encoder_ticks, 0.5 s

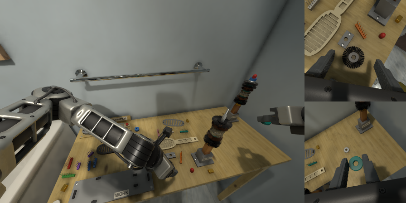R joints 109 82 -105 126 -115 61 47, 472 -323 981, 67 4 -74, 6 -100 0, 28. L joints 81 31 -108 132 -139 65 68, 332 6 821, 35 -36 -86, -71 -70 0, 81. Torso joints 356. Base. Camera 126 19 1246, 80 17 -58, 21 -98 0
3289,2981,855,3477,736,2738,2586,28,2972,2396,823,3550,464,2791,2825,81,356,0,0,2048

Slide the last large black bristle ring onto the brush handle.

3310,2996,904,3473,956,2695,2287,23,2972,2397,823,3550,464,2791,2825,81,356,0,0,2048
